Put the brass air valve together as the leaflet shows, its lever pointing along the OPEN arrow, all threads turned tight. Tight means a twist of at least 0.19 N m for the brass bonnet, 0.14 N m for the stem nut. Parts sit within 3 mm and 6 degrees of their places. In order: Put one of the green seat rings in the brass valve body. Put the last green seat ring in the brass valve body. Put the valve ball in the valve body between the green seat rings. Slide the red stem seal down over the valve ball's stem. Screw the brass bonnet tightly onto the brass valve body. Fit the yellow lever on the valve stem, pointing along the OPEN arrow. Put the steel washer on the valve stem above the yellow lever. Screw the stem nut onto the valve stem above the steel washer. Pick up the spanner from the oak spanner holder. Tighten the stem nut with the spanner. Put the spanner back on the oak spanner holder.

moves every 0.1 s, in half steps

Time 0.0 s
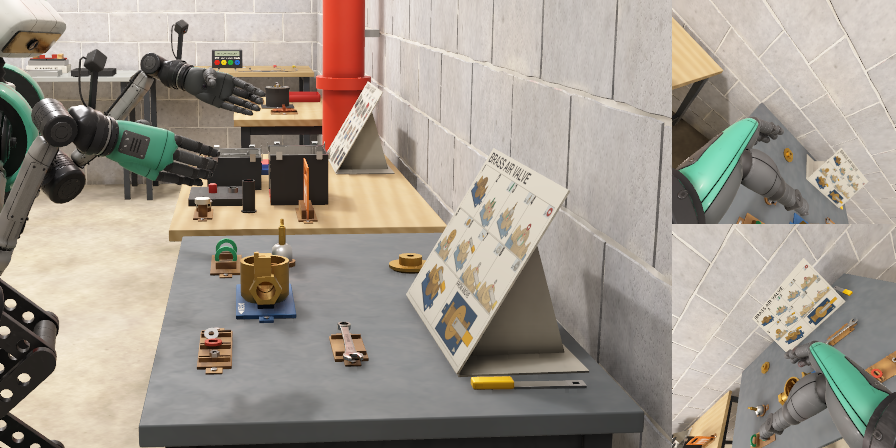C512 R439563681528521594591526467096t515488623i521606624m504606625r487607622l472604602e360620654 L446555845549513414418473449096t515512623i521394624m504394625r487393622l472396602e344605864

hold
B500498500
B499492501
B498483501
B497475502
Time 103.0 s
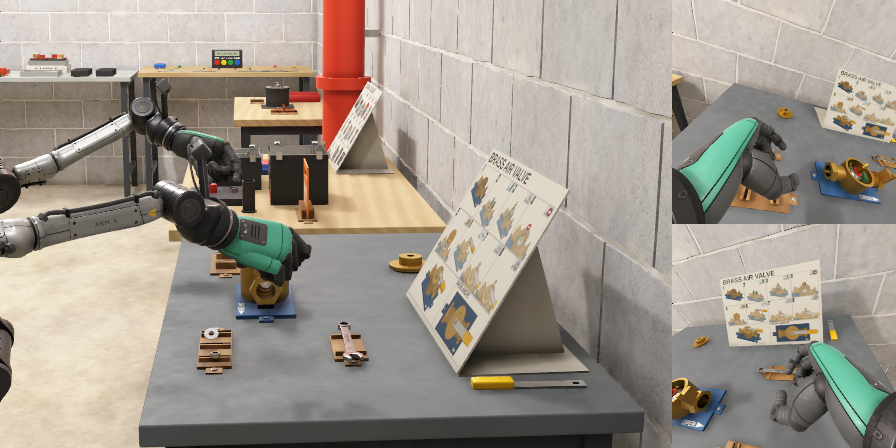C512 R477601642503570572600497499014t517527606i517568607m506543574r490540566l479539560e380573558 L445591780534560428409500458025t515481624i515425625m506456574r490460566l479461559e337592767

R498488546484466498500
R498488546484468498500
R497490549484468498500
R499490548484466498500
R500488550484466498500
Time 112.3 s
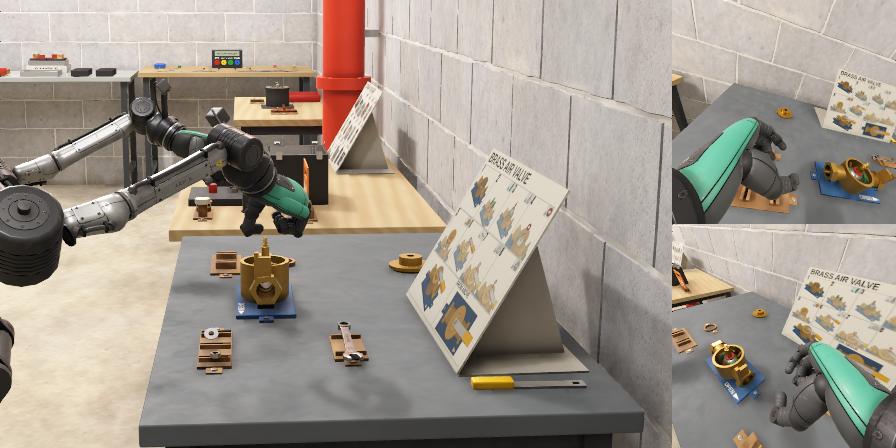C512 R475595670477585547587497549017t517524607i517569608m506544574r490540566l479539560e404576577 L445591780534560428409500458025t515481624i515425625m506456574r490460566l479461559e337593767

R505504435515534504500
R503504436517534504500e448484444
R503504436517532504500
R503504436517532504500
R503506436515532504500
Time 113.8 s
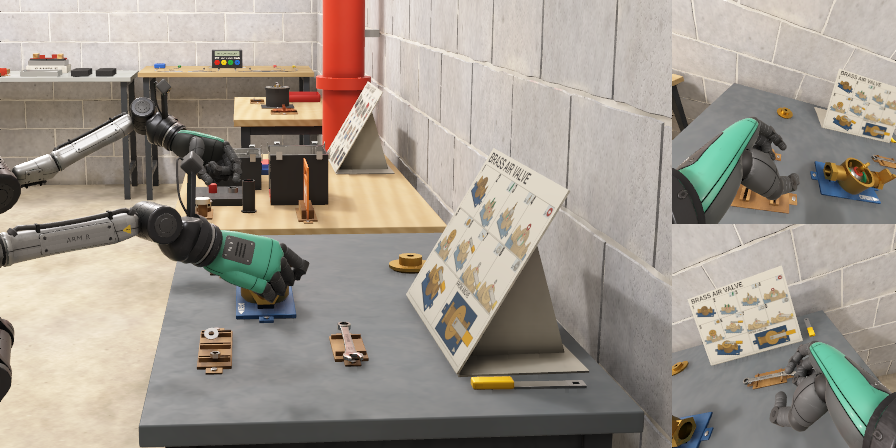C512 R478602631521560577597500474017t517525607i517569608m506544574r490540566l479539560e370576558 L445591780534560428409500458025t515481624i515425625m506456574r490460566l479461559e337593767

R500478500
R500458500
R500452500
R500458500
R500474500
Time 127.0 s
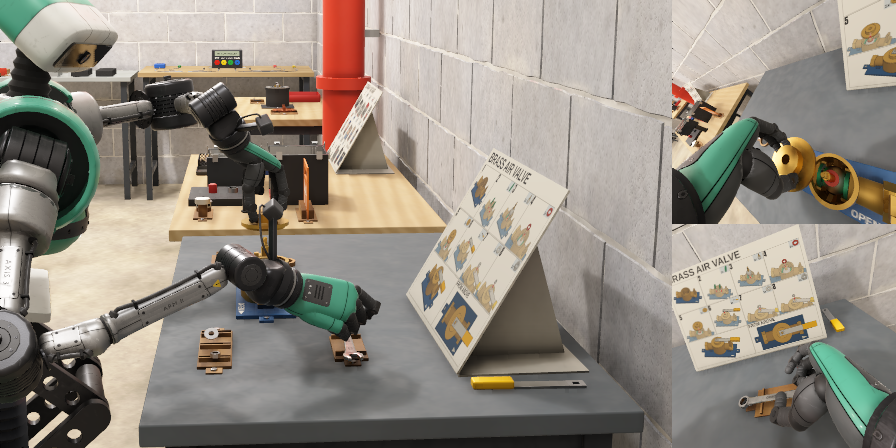C512 R503622650520561577597500474017t517525607i517569608m506544574r490540566l479539560e395616585 L468598729500600500435500424037t515479624i524426625m506427625r490457556l478458551e420557790

L501496476e514488481
L502496454e524472464
L502498443e527466456
L503504446e522462456
L501514467e513468468
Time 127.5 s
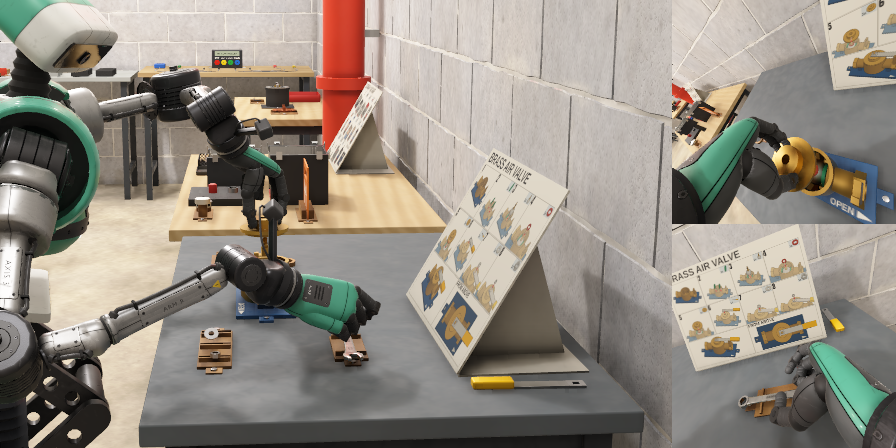C512 R503622650520561577597500474017t517525607i517569608m506544574r490540566l479539560e395616585 L468599720500600500435500424037t515479624i524426625m506427625r490457556l478458551e425551781

L499520487e503476486
L497524499498498501500e498484496
L498518501e498486496
L500518500500500500500e498486496
L497522499e499482492
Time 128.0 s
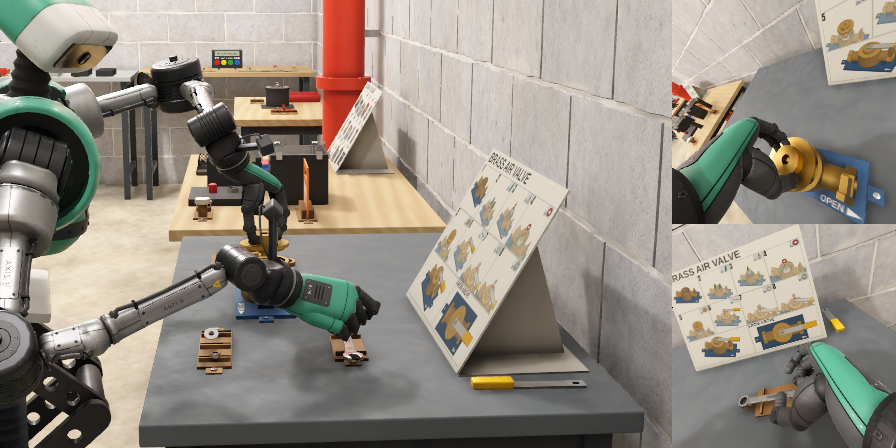C512 R503622650520561577597500474017t517525607i517569608m506544574r490540566l479539560e395617585 L468605717500600499436499423037t515479624i524426625m506427625r490457556l478458551e425547778

L497522499e499482492
L498518501500504500500e497488499
L498510501500524500500e488494518
L498500501500548500500e476498536
L497496499500566500500
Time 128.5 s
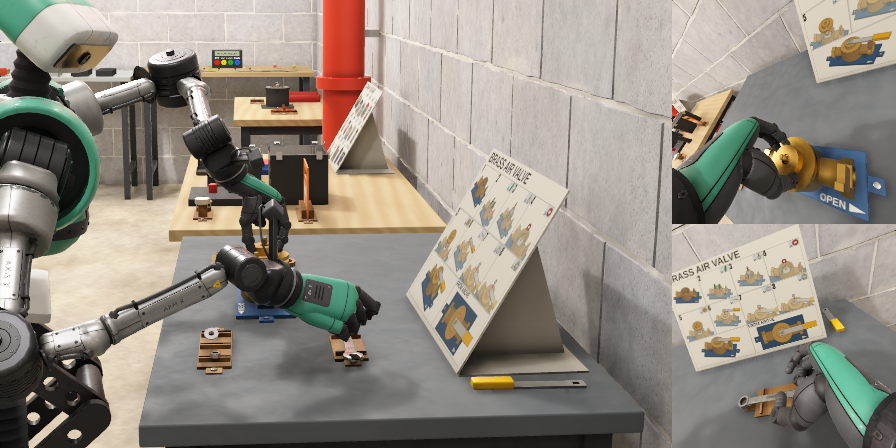C512 R503622650520561577597500474017t517525607i517569608m506544574r490540566l479539560e395617585 L468610717500600500423500436037t515478624i524425625m506427625r490457556l478458551e423544781

L496498500498578501500
L496498500497582499500
L496496500497580499500t501470490i498517496m501516494
L496496500500572500500
L496496500500560500500
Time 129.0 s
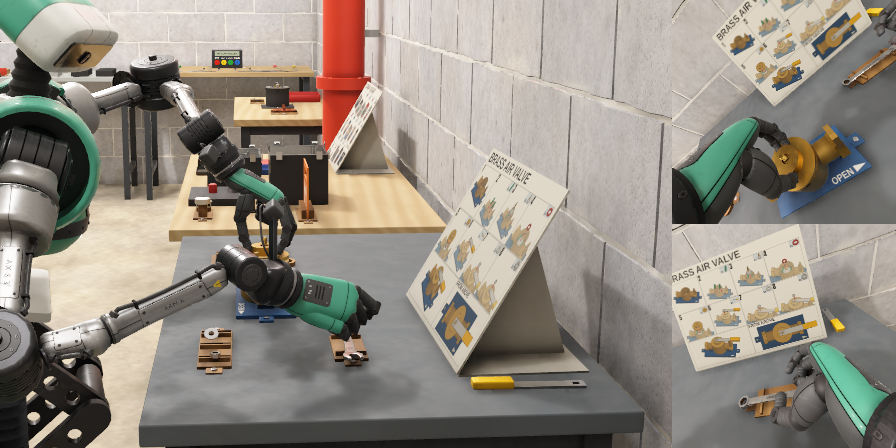C512 R503622650520561577597500474017t517525607i517569608m506544574r490540566l479539560e395616585 L468610718500600500400500495037t515478624i524425625m506426625r490457556l478458551e411548797

L495496498498536501500
hold
hold
L495496498500500500500
Lt504470491m499517494
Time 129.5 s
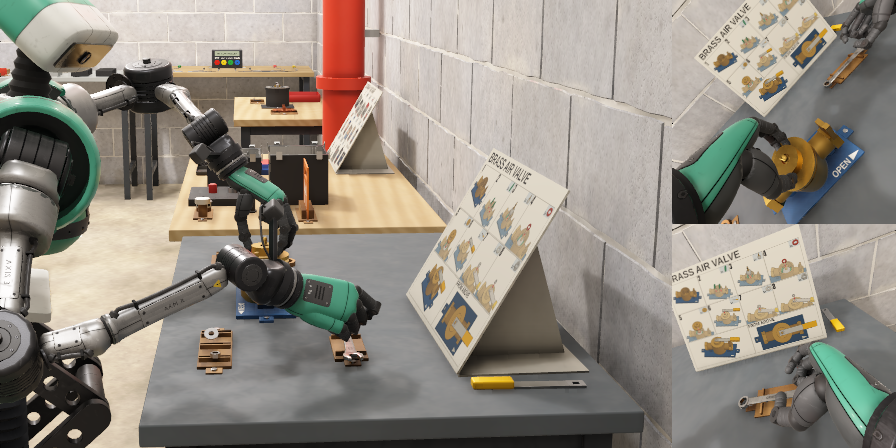C512 R503622650520561577597500474017t517525607i517569608m506544574r490540566l479539560e395616585 L468610718500600500402500517037t514478624i524425625m507426625r490457556l478458551e408549800

hold
L496500500t503477494i498513497m499513496
Lt501492499i499504500m500505499
Lt500501500i500499500m501500500
Lt500501500i500499500m501499500
L497500499t500502500i500499500m500499500
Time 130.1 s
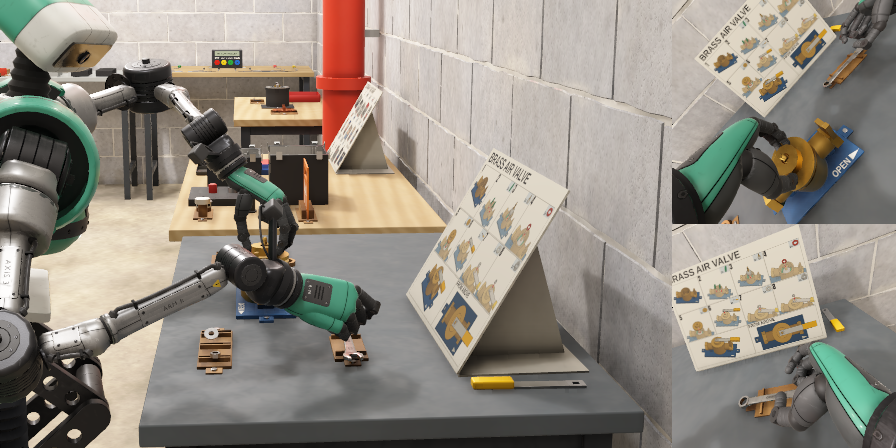C512 R503622650520561577597500474017t517525607i517569608m506544574r490540566l479539560e395616585 L468610718500600500402500518042t514479624i524422626m507423626r490457556l478458551e408549800

L499500498t500502500i500499500m500498500
L504500498t500507500i500495500m500495500r500501501l500501501
L506500499t501512500i500489500m500489500r500501502l501502503
L508500499t501515500i500486500m500482499r500502506l501502505e503492497
L511504500t501514500i500488500m500480498r500501504
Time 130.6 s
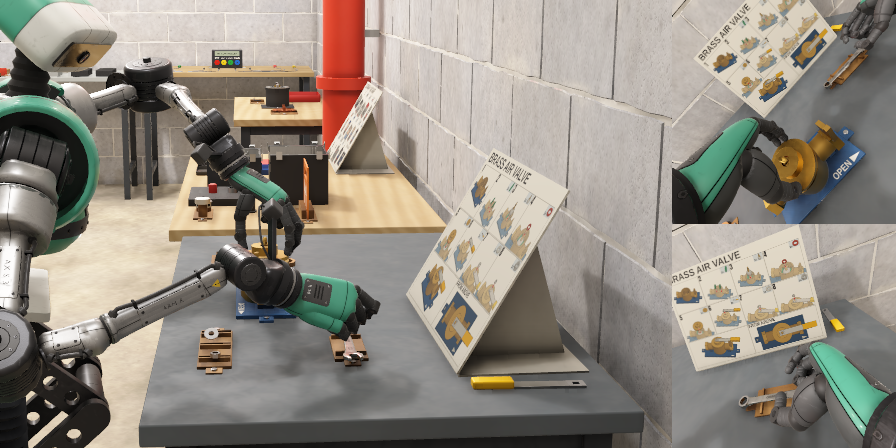C512 R503622650520561577597500474017t517525607i517569608m506544574r490540566l479539560e395616585 L469610717500600500402500517065t514491625i524411626m507412626r490459559l479460554e408549799

L513506499i500494500r500503504
L508510499i500499500m499500500r500502503l500500502
L507510501m500506501r500501503
L513508520500496500500m500506501l500500502
L521508539500492500500t501498500
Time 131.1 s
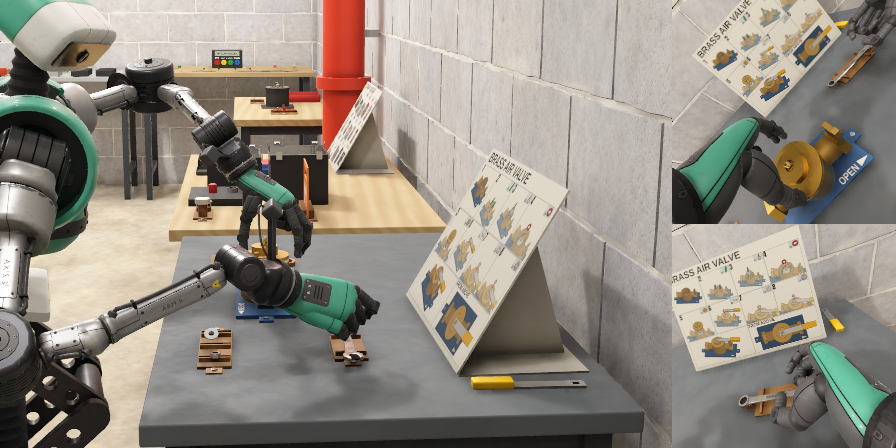C512 R503622649520561577597500474017t517525607i517569608m506544574r490540566l479539560e395616585 L473611719499600500401499515083t516504624i524406626m507405625r490461564l478461558e409549799

L532508543499490498500t499496500r500499501l500500502
L543506534499490498500t499494500m500501500r500499501
L548506516499490498500t499492501r500499501
L552506499499488498500t502491501
L549506481501488497500t507491501e536494467
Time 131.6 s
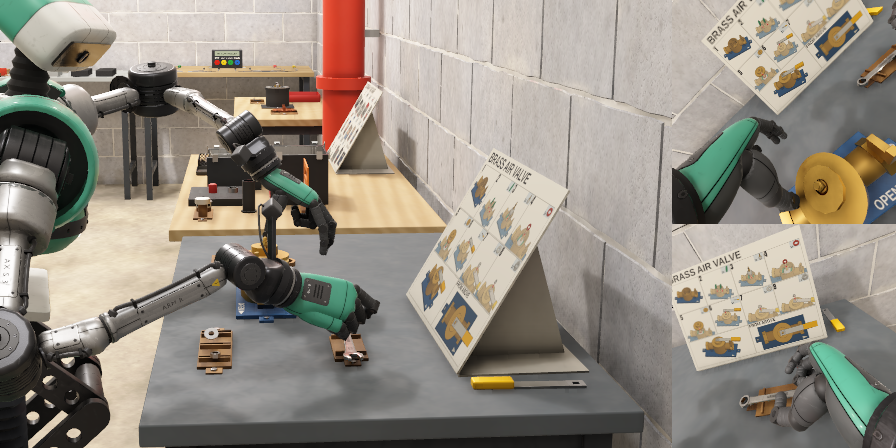C512 R503622650520561577597500474017t517525607i517569608m506544574r490540566l479539560e395616585 L484612725499600499400499506080t505502623i524406626m506406625r490460566l478461560e411551798

L538504466501488497500t511491502
L522502456499488498500t515494502
L507504449499488498500t516500502
L488506451499488498500t516507501
L473508457499488498500t511512500
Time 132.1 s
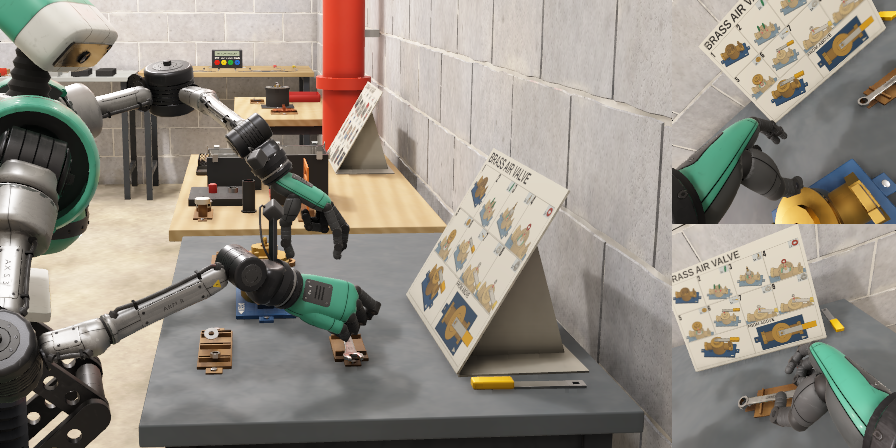C512 R503622649520561577597500474017t517525607i517569608m506544574r490540566l479539560e395616585 L488612713499600499400499497065t521486625i524406626m506406625r490460566l478461560e420550788

L461508469499488498500t505515499
L453506481500490500500t500517499e503490492
L449504498500490500500t494515499
L448502511500490500500t492511499
L455502526500490500500t490507499
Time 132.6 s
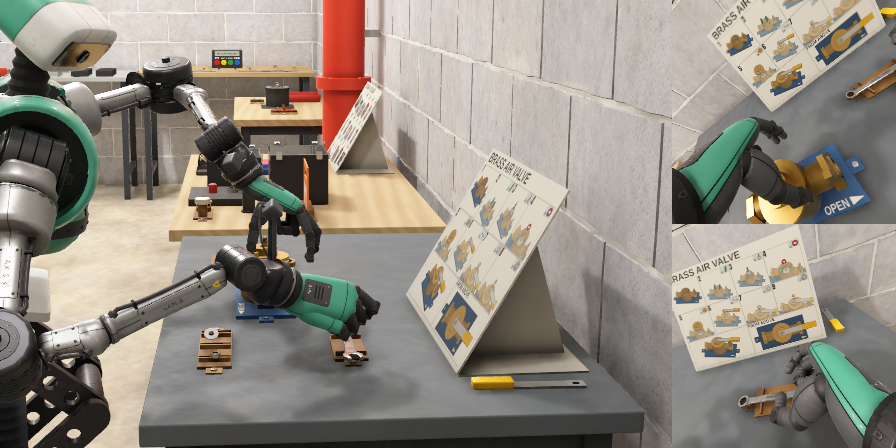C512 R503622650520561577597500474017t517525607i517569608m506544574r490540566l479539560e395616585 L475612712500600499401499487085t524506624i524406626m506406625r490460566l478461560e420548788

L465502539500490500500t490502500
L477502549502490499500t492498500
L491502554503492501500t491495501
R500500500 L508502553501492502500t493493501e472500527
L523502549500490500500t494492501e481500517
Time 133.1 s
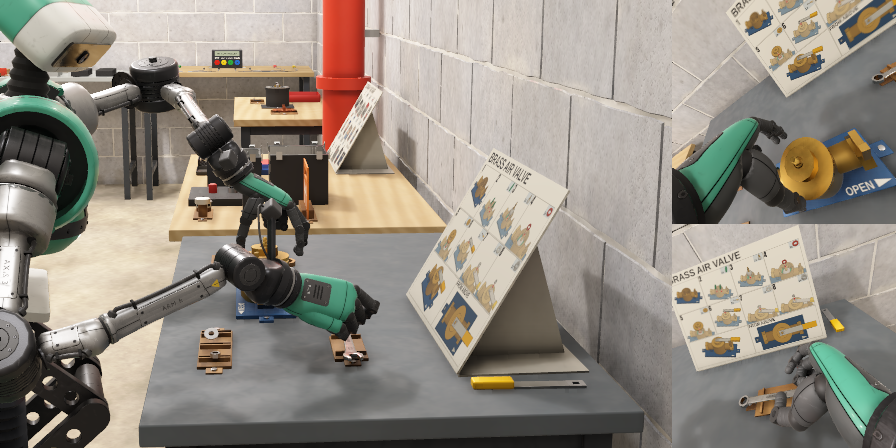C512 R503622650520561577597500474017t517525607i517569608m506544574r490540566l479539560e395616585 L472613725499600499402499478087t512508623i524406626m506406625r490460566l478461560e412548796

L537500536500490500500t498490501e495502504
L546500526500490500500t501489501e508502492
L550502509501490497500t504490502e519502483
L549502492501490497500t507492502e529500472
L542504476500490500500t510493502
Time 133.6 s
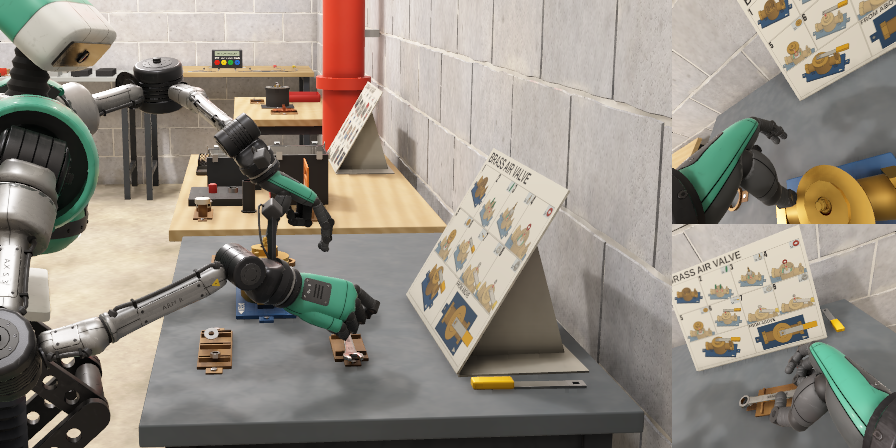C512 R503622650520561577597500474017t517525607i517569608m506544574r490540566l479539560e395616585 L483612729499600500404499470077t504498623i524406626m506406625r490460566l478461560e414549794

L534504462500488500500t514496502
L518504451499488498500t515502501
L503506446499490498500t515508500
L483506451499490498500t510513499
L468506457501490497500t505516499
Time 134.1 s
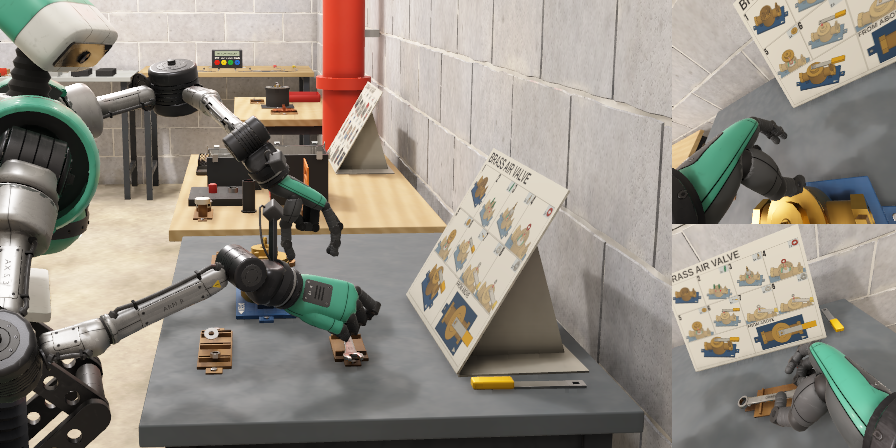C512 R503622649520561577597500474017t517525607i517569608m506544574r490540566l479539560e395616585 L486612717500600499408499460066t525488624i524406626m506406625r490460566l478461560e422549784

L456506469502490499500t499518499e511490480
L449504483500490500500t497518499
L447502499500490500500t494513499
L449502513500492500500t493508499
L455502528501492502500t492502500
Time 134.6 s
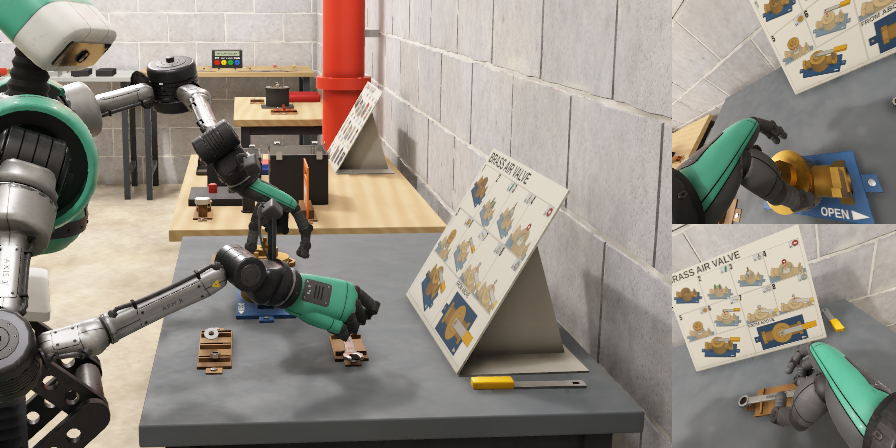C512 R503622650520561577597500474017t517525607i517569608m506544574r490540566l479539560e395616585 L473613716500600499412500452088t525509623i524406626m506406625r490460566l478461560e422548784

L465502539501490502500t491498500
L479500548500490500500t489495501
L494500553500492500500t489493501e470494532
L511502552501490502500t490491501e478498525
L526502545502490499500t495489501e486502517
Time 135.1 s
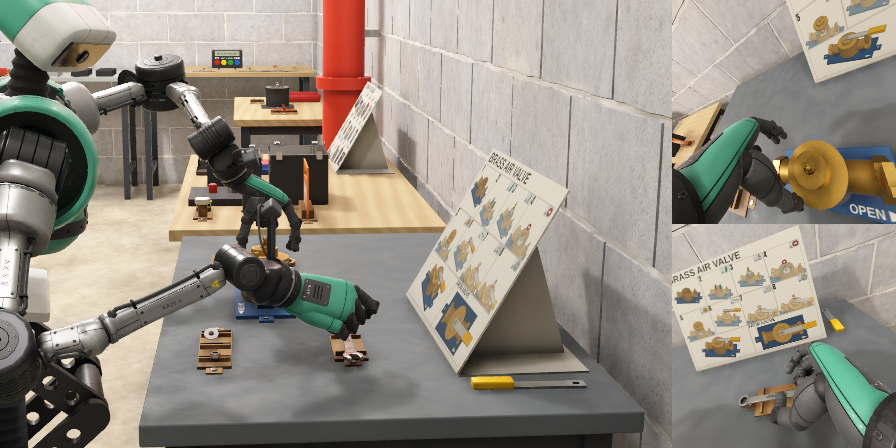C512 R503622650520561577597500474017t517525607i517569608m506544574r490540566l479539560e395616585 L471613729499600499417499444085t509506623i524406626m506406625r490460566l478461560e416547792

L537502534502490499500t499490501
L544502522502490499500t503490501
L545504504500490500500t506492501
L547502488499490498500t509494502
L542502471501490497500t511497502
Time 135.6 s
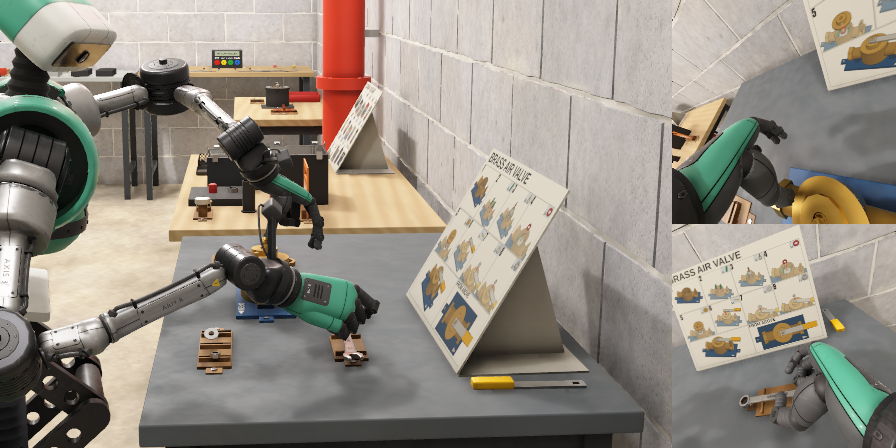C512 R503622650520561577597500474017t517525607i517569608m506544574r490540566l479539560e395616585 L482613733499600499423498437073t501494623i524406626m506406625r490460566l478461560e418549790

L532500458501490497500t514500502
L518500446499488498500t519503502e534496453
L503502440499488498500t523509502
L487500438498488496500t528515503
L469506444500488500500t524523501
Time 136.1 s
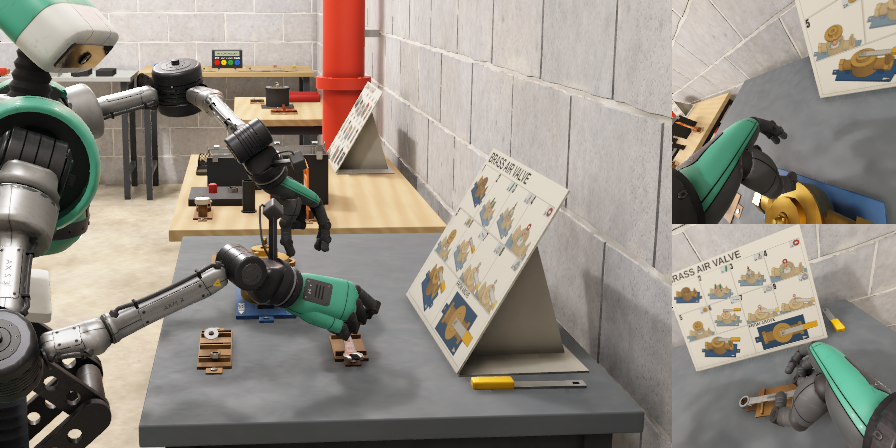C512 R503622650520561577597500474017t517525607i517569608m506544574r490540566l479539560e395617585 L484612722500600499429500430055t518477624i524406626m506406625r490460566l478461560e425548780

L451508458500488500500t516529499
L440508471500490500500t509536498
L440502497500490500500t500525496
L451498512500490500500t491508499e489492515
L472492512t488493502
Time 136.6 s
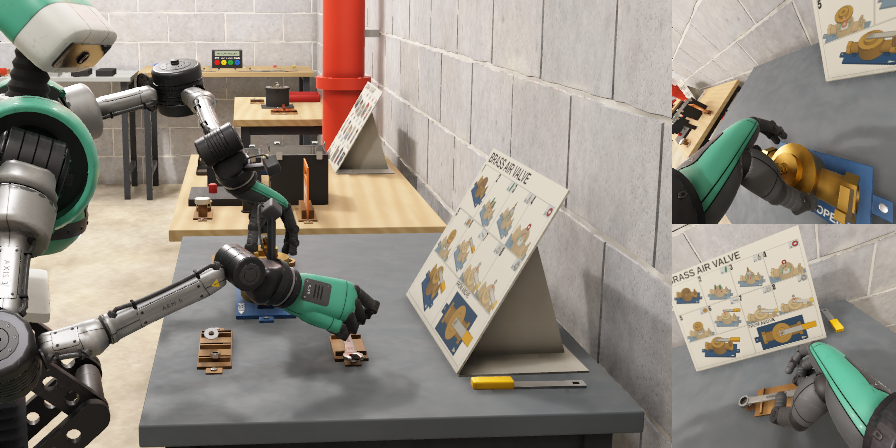C512 R503621650520561577597500474017t517525607i517569608m506544574r490540566l479539560e395616585 L471613720500600499436500423090t526511622i524406626m506406625r490460566l478461560e426548779

L491488504t487488503
L500492500t492490502
Lt495493501
L500498500t498498500
hold
Lt500499500i500501500m500503500
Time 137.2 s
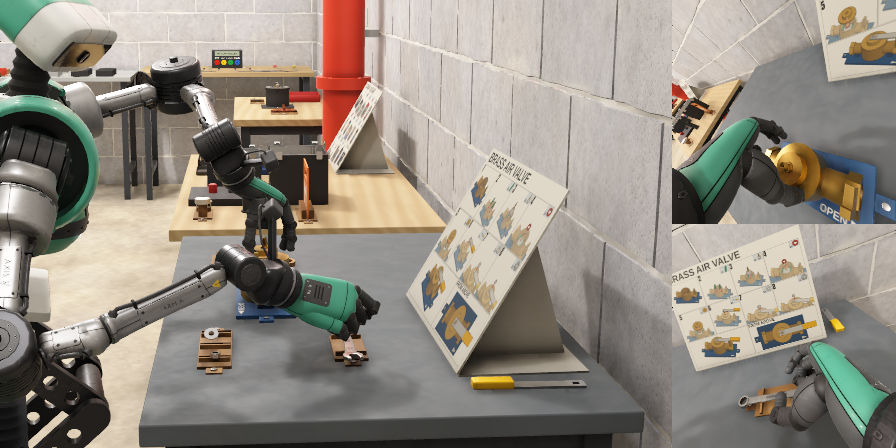C512 R503622650520561577597500474017t517525607i517569608m506544574r490540566l479539560e395616585 L470612720500600499436500423078t515499625i524406626m506406625r490460566l478461560e425547780

L496500495t500496500i500503500m500505500
L492500491i500503500m500505500
L491498489t500496500i500503500m500505500
L491498489t500496500i500503500m500505500
Lt500496500i500504500m500505500
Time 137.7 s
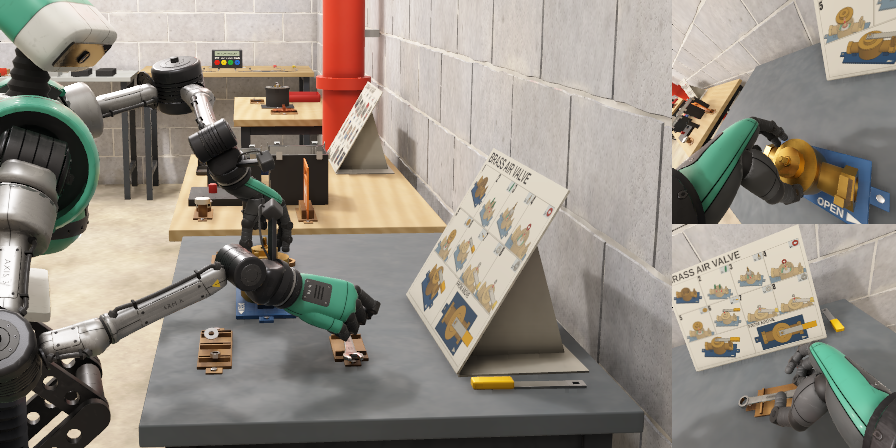C512 R503622650520561577597500474017t517525607i517569608m506544574r490540566l479539560e395616585 L468611718500600500436500423067t515494625i524410626m506414625r490460566l478461560e426547778

Lt500496500m500505500
Lt500496500i500504500m500505500
Lt500496500i500504500m500505500
Lt500496500i500504500m500505500
Lt500496500i500504500m500505500
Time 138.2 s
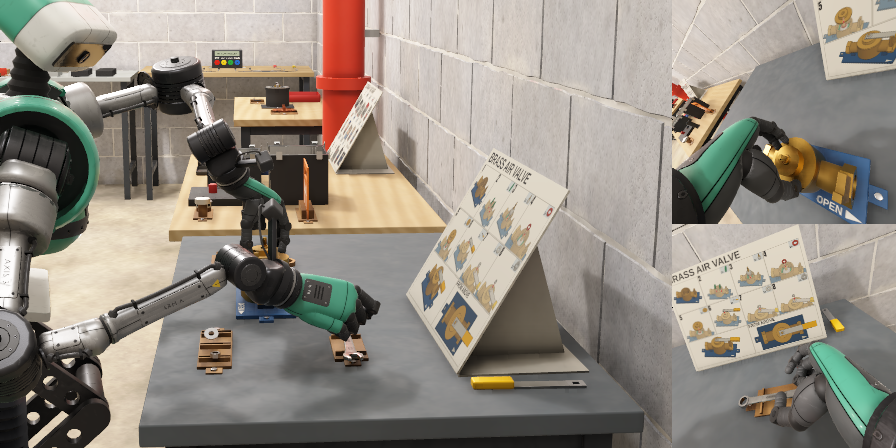C512 R503622650520561577597500474017t517525607i517569608m506544574r490540566l479539560e395616585 L468611717500600500436500423054t515488625i524417626m506421625r490460566l478461560e426547778

Lt500496500i500505500m500505500
Lt500496500m500505500
Lt500496500i500505500m500505500
Lt500496500i500505500m500502500
L499500498t500496500i500506500m500499500
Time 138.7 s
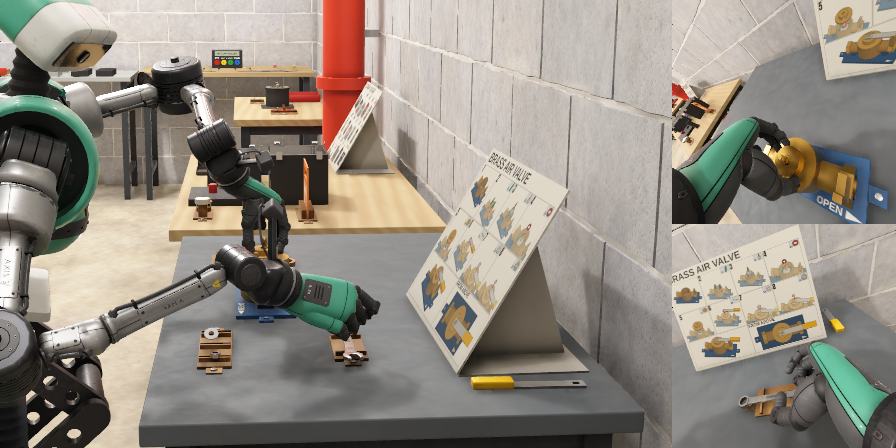C512 R503622650520561577597500474017t517525607i517569608m506544574r490540566l479539560e395616585 L468611718500600500436500423043t515483625i524422626m506427625r490460566l478461560e426547778

Lt500501500i500506500m500499500
Lt500501500i500503500
Lt501488498i499506498m500507498r500500499l501500499
Lt502476494i499512497m500512496r500500497l501500497
L499500498498502501500t503468491i498517496m499516495
L499498498500514500500m499515495r500500497l501500497
L500500500500528500500i498518496m499515495r500500497
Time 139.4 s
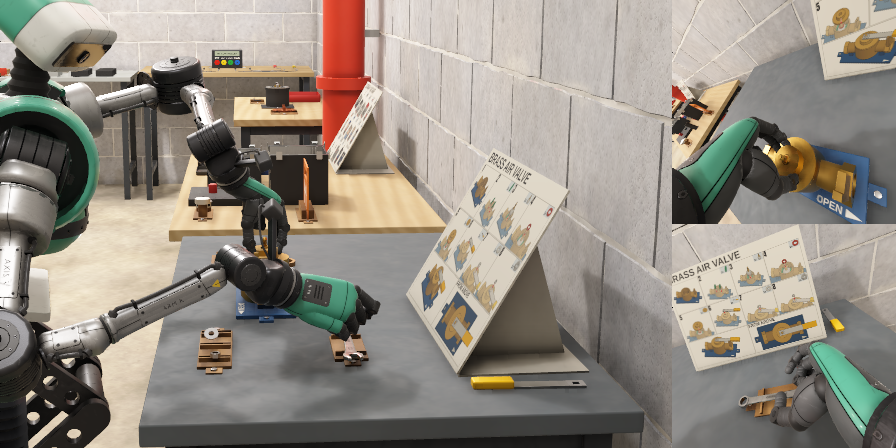C512 R503622650520561577597500474017t517525607i517569608m506544574r490540566l479539560e395616585 L468611717500600499435499424037t515480624i524427625m506428625r490460563l479461557e425547779

L500500500500538500500m500515495r500500497l500500498
L499500498498544501500t500469490r500500497l500500498
L500500496498542501500t496469490r500500497l500500498e478496529
L500500496500536500500
L501500493500524500500t489470490m501511496r500499498l500499498
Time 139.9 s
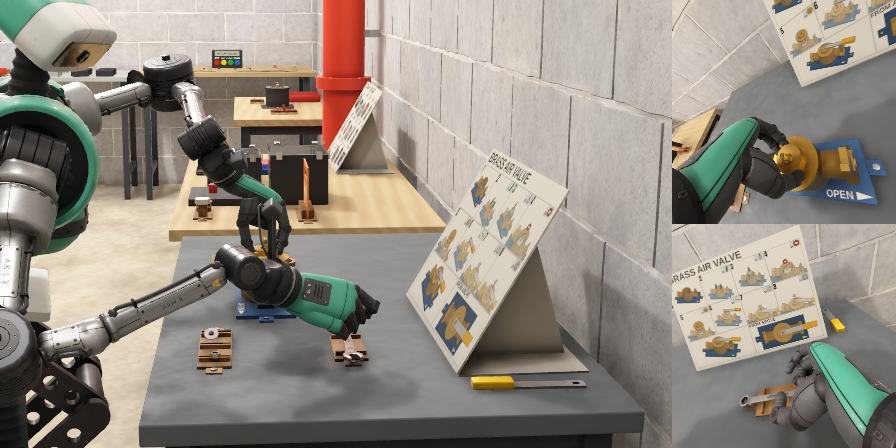C512 R503622650520561577597500474017t517525607i517569608m506544574r490540566l479539560e395616585 L468611718500600499414499449036t525479624i522426625m504431625r491460559l479461554e420547787

hold
Lt485470490i500520495r499499499
hold
Lt484470490r499499499l500499499
Rt501498503i500504505m499500504 Lt483470490m503511496
Rt501489513i501515515m499504522
Rt501476517i504527516m499526543 Lt483470489i499519495r500498499
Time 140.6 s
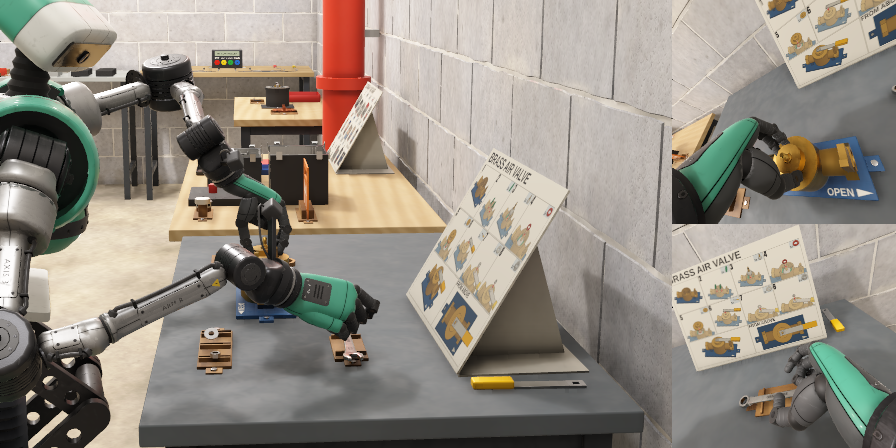C512 R503622650520561577597500474024t517521612i517576616m506544583r490540566l479539560e395616585 L468611718500600500411500454036t522479624i523426626m504431625r490459556l478459551e420547787

Rt498470511i506529508m500551543
Rt500476503i505516502m500554525
Rt498487499i503505500m502532506
Ri502502500m501516500
hold
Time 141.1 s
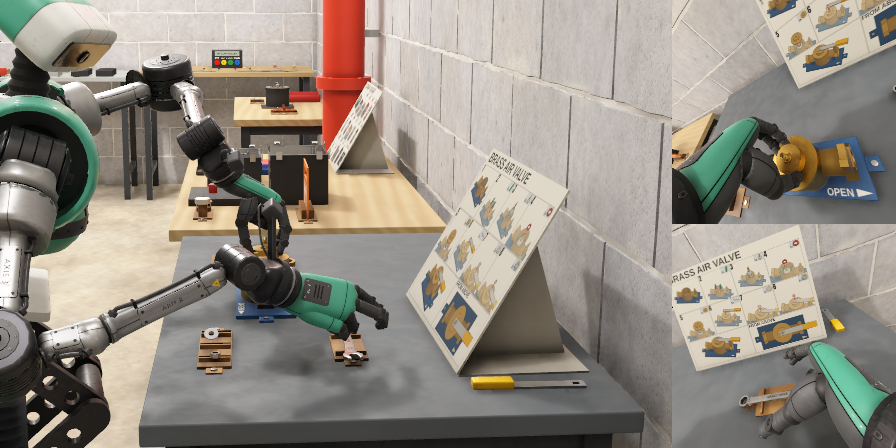C512 R503622650520561577597500474096t516489623i523604625m506601626r490540566l479539560e395616585 L468611718500600500412500453036t521479624i524425626m504431625r490457556l478459551e420547787

hold
R513496490494498501500t500509501i500494500m500493499 Lt494485497i500510499m501506498
R529492481486494502500t500515501i500489500m500488499 Lt501500500i500500501m500501500
R543488473477492503500i500488500m500489500 Lt500501500i500499500m500499500
R551484467474490505500t500505500i500496500 Lt499502500i500499500m500498500
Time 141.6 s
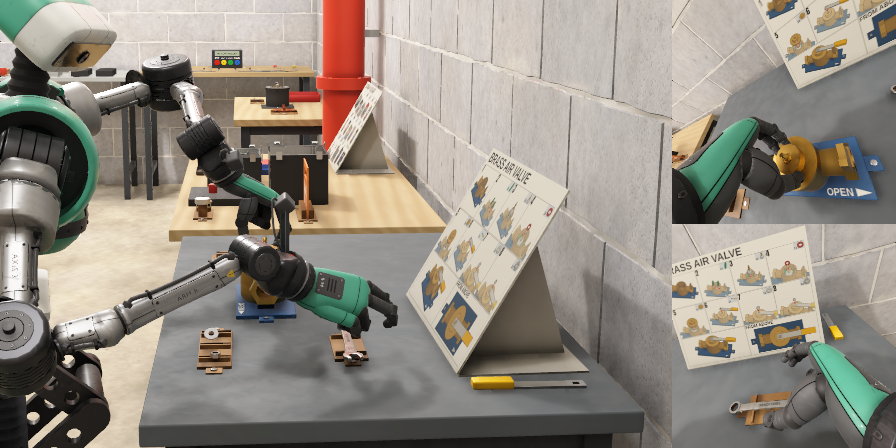C512 R508621646517568571598499478078t515501624i524593625m506595625r490540566l479539560e402612582 L468611718500600500411500454039t522481624i523424626m503429625r490457556l478459551e420547787

R556482463470490506500t500502500i500499500m500499500 Lt499502500i500498500m501498500
R558482462467490505500i500498500m500497500 L500496496t499503500i500497500m501499500
R560482461467490503500i500498500 L499478498t497507500i500491500m501492500r500502504l500500502
R561484461467490503500 L501454502t496512500i500487499m502485499r500501504l500501503
R562486458468490503500 L498434510497502499500t496509500i500492499m503486499r500502507l501502506
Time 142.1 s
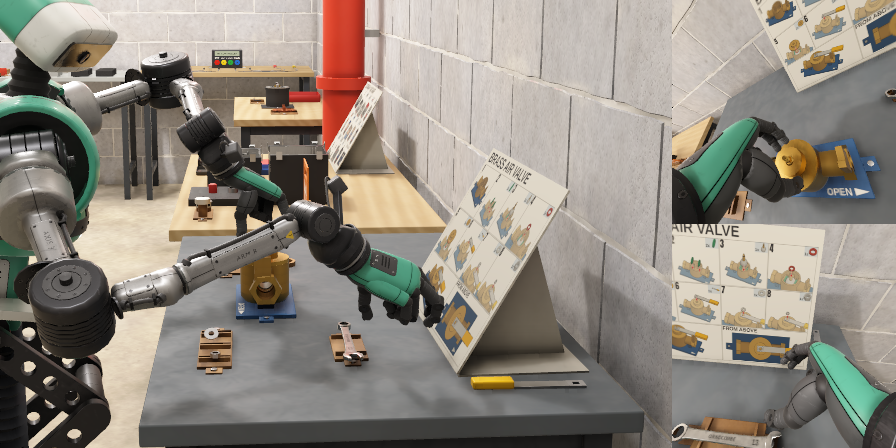C512 R524617635506587549599499488072t515503624i524590625m506591625r490540566l479539560e422597578 L468607717500600499410499456057t519489625i523415626m504418625r490458559l478459553e419545788

R564488457468488503500 L493428518492504497500t497505500i500498500m502494500e462478534
R567488458466488502500 L483440542482508493500t497502500i500501500r500500503l500500503e428494570
R570490459466490502500 L474458566472514490500r500500502l500500502e393522596
R573494458467490499500 L468468577467516490500t499500500m500501500r500500502e369542600
R573500458467490499500 L468472577467516490500e361548581
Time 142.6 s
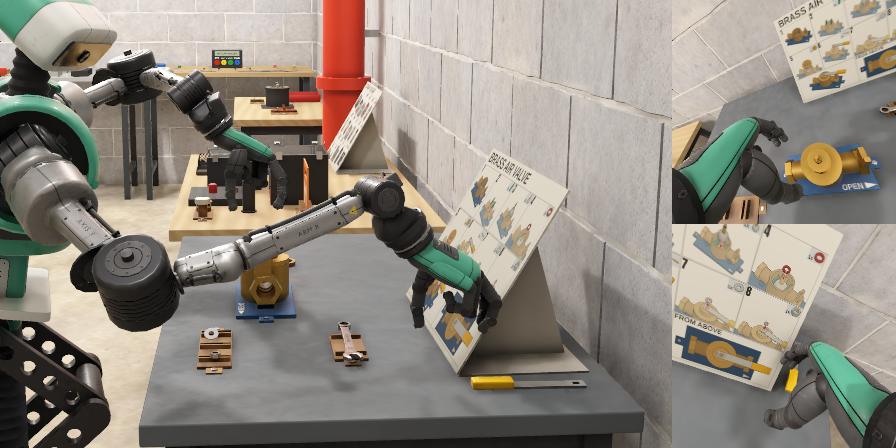C512 R542616622500598521600500499072t515503624i524589625m506591625r490540566l479539560e440592588 L464592729505598481406498465067t515494624i523413625m506412625r490459565l478461558e397547806

R565512459469490498500 L470474576467516490500r500500501l501500501e352552561
R555518466472492497500 L470474578469516489500
R533530480481494497500 L467480581468516492500
R517526493490498498500 L469484585468514492500
R506520499495500498500 L469490590466514493500
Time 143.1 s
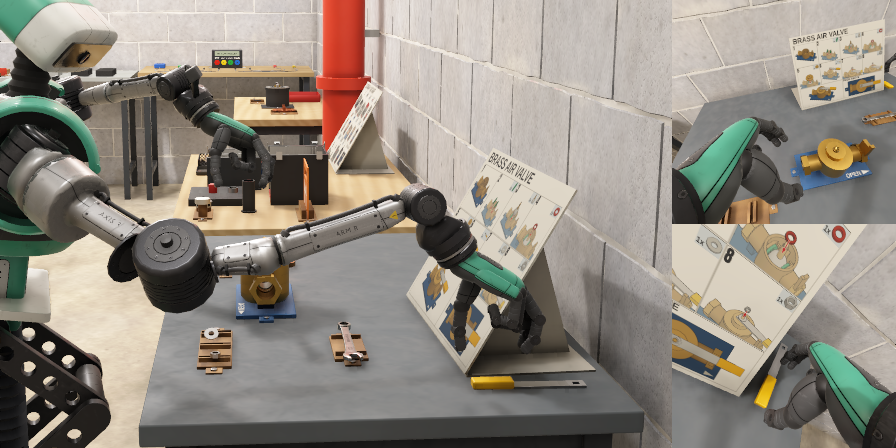C512 R554621613499600501600501506072t515503624i524590625m506591625r490540566l479539560e449590597 L456586749508587452402498480067t515494624i523413625m506412625r490459566l479461559e358560816

R502510499 L465496591466516493500
R500504500 L464504594467516494500
L466510593468516496500
L469516585470514496500e461518486
Re499504498 L472522573474514496500e478518490
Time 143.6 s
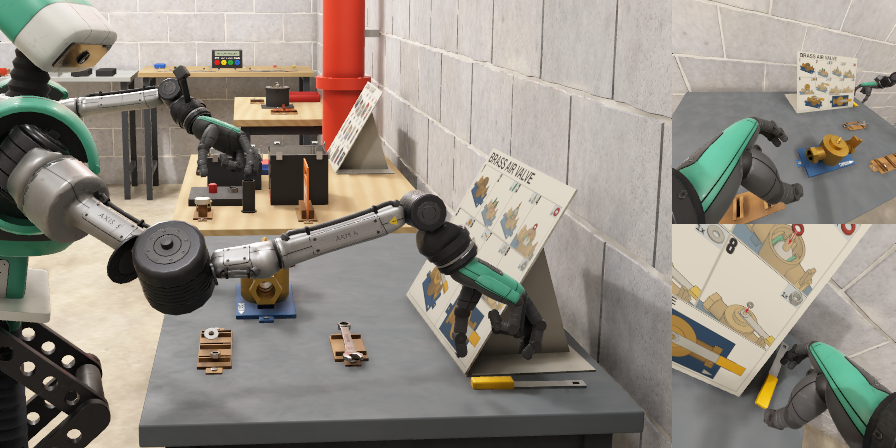C512 R554623613500600500600500506072t515503624i524590625m506591625r490540566l479539560e448590597 L447587773504568427400499494067t515494624i523413625m506412625r490459566l479461559e337567811

L479528548480512498500
L489528524487508499500
L495522509
hold
L501500497500500500500
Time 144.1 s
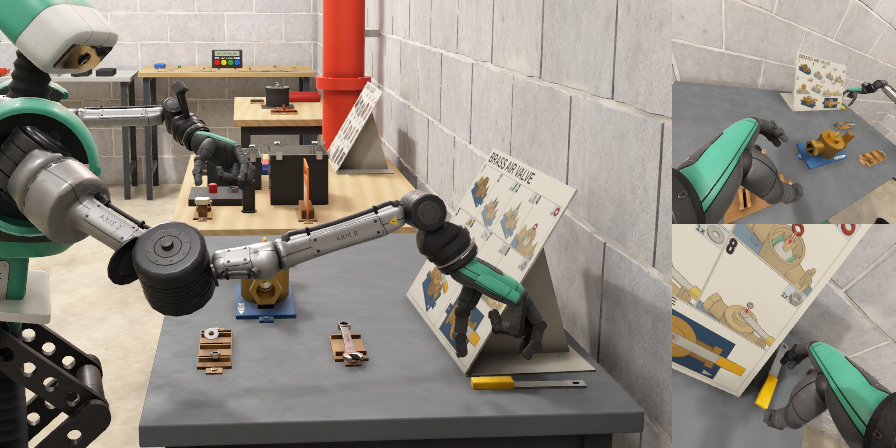C512 R554623613500600500600500506072t515503624i524590625m506591625r490540566l479539560e449591596 L444592780500560420400500500067t515494624i523413625m506412625r490459566l479461559e336568811

hold
R500504500 L500500500
R500522500
R500542500500498500500
R500548500
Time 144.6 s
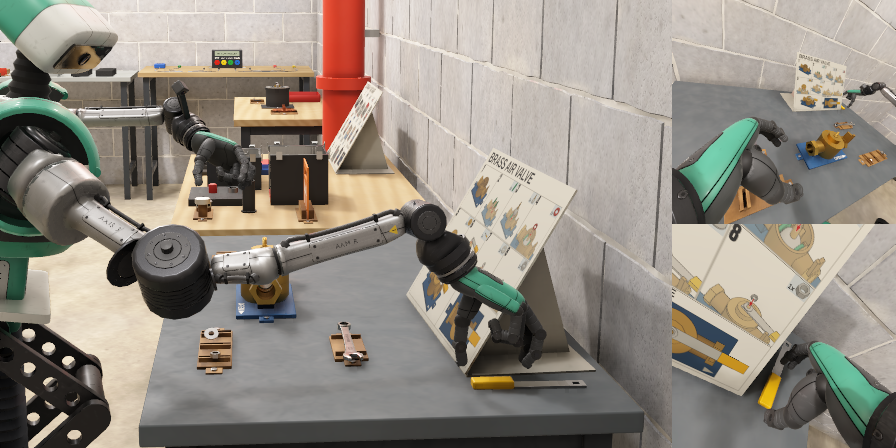C512 R554627613500600500600500506072t515503624i524590625m506591625r490540566l479539560e448592597 L444592780500559420400500500067t515494624i523413625m506412625r490459566l479461559e336568811

R500542500
R500524500
hold
R498504501
hold
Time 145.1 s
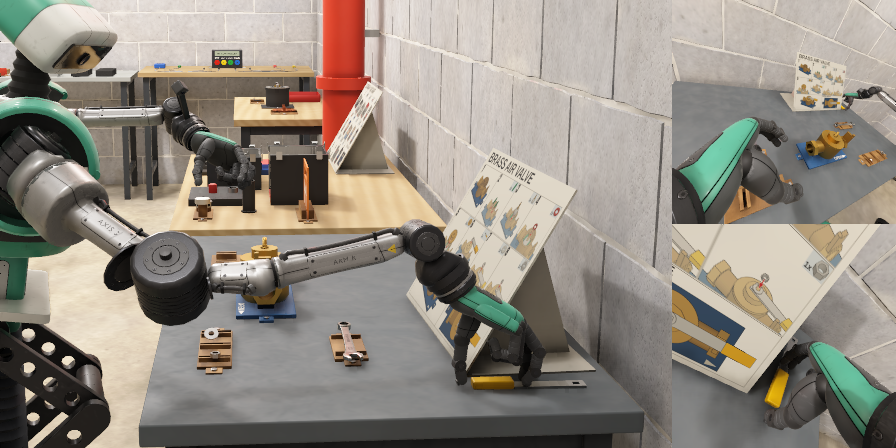C512 R554632613501600500600499507072t515503624i524590625m506591625r490540566l479539560e447594597 L444592780500560420400500500067t515494624i523413625m506412625r490459566l479461559e336568811

Rt500503500i500497500m500497500
R500506500501500497500t500505500i500495500m500491500
R498506501499500494500t500505500i500495500m500490500
Rt500505500i500495500m500495500
R497504499500500500500t500505500i500495500m500495501
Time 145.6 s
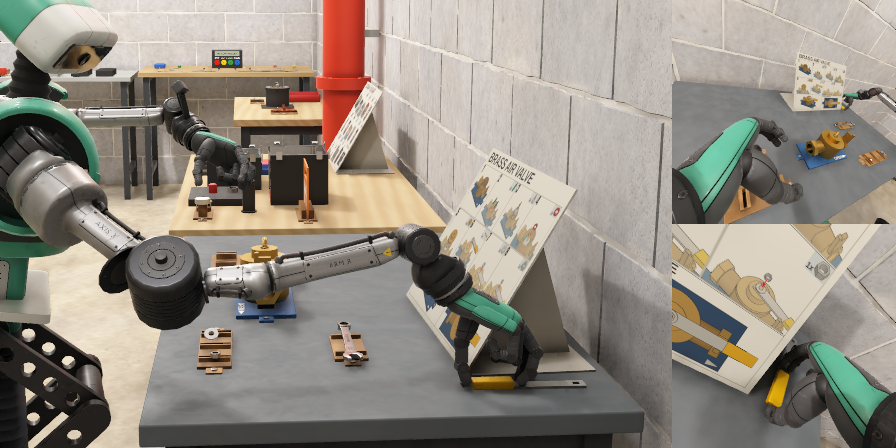C512 R554633614504600500600496507059t515509624i524584625m506584625r490540566l479539560e446595596 L444592780500560420400500500067t515494624i523413625m506412625r490459566l479461559e336568811

Rt499500500i500499500m500500501
Rt500504500i500499500m500498500
R499504498t500509500i500497500m500496500r500500497l500500498
R497504497t500512499i499496500m500494499l501500497
R479504492r500500497
R460504487501498502500t500512499i500493500m500494500r500500497l501501497
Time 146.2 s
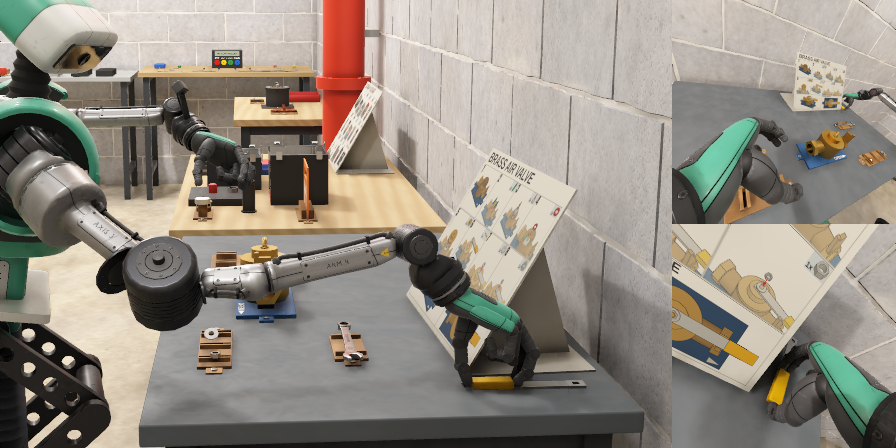C512 R553633613505600500600495507053t515514624i523582625m506582625r490540563l479539557e444595594 L444592780500559420400500500067t515494624i523413625m506412625r490459566l479461559e336568811

R443502483501492502500t501510499i500491499m500493499
R435504480501488502500r500500497l500500498
R434504478499484503500t501508499i499494499m500494499r500501497l500500498
R436502477499480503500t500507500i499496500m500496500l500501498
R440502478501478502500t500506500r500501498l500501498
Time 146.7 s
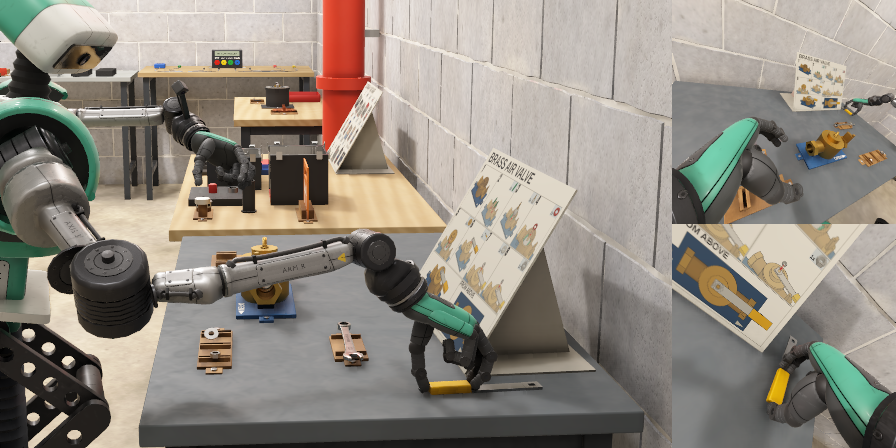C512 R537633608505600501598495519053t515513624i524581625m506581625r490541559l479540553e430592580 L444592780500559420400500500067t515494624i523413625m506412625r490459566l479461559e336568811

R445502478501476502500i500497500m500497500r500501499l500501499e455454456
R450502480499476503500t500505500i500495500e460450463
R454502478499476503500t500506500e467448469
R456502478501476502500t500507500m500496500
R458502483501474502500t500508499r499501499e476418475
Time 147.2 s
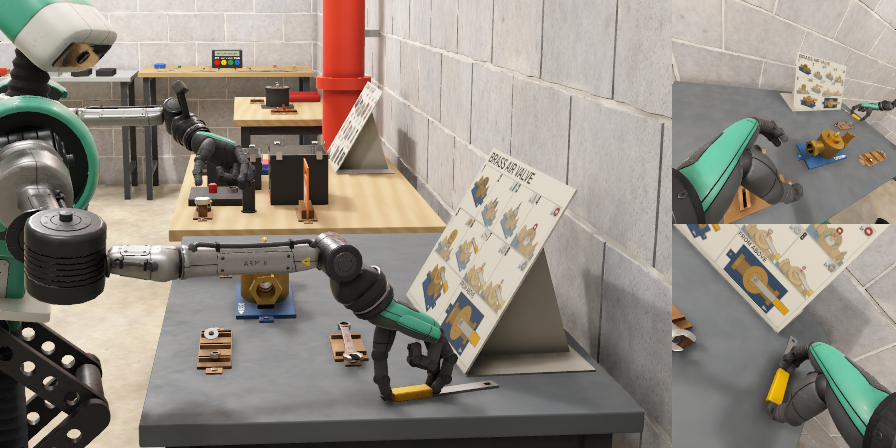C512 R524633603504600502592496539053t515513625i524581626m506581625r490542558l478541552e419578570 L444592780500559420400500500067t515494624i523413625m506412625r490459566l479461559e336568811

R458502488501472502500e492380486
R458502483501476502500l500501499
R465502480498482501500t500507499
R473502483498486501500
Rt500505500i500496500l501499501
